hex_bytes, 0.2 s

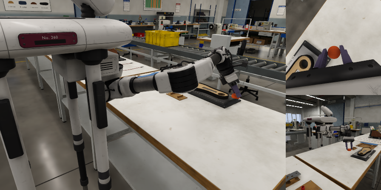R 485 363 896, 53 85 -8, -12 -2 -99, 38. Base. Camera 1320, 1 39 92, 100 -2 0

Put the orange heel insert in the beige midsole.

7895068019558185F5FF4800800800
